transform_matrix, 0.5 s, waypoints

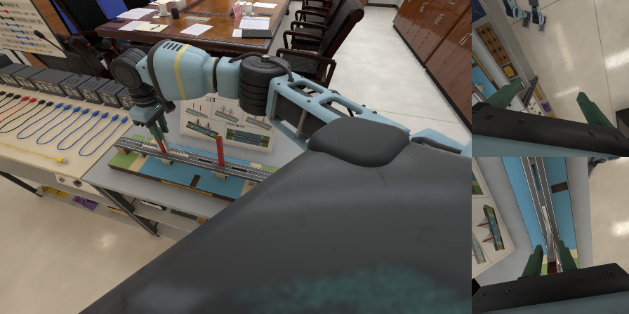R 613 -122 979, -1 0 -100, -58 81 0, 30. L 358 303 1181, 0 0 -100, 0 100 0, 110. Base. Head -38 51. Camera 124 -47 1392, 50 -39 -78, -61 -79 0
right matrix: -0.815 -0.580 -0.006 0.613 -0.580 0.815 -0.001 -0.122 0.006 0.003 -1.000 0.979; gripper: 0.030
left matrix: -1.000 -0.002 0.000 0.358 -0.002 1.000 0.002 0.303 0.000 0.002 -1.000 1.181; gripper: 0.110
base: 0.000 0.000 0.000
head: -0.661 0.891

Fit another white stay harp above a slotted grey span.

right matrix: -0.815 -0.580 -0.007 0.613 -0.580 0.815 -0.001 -0.122 0.006 0.003 -1.000 0.999
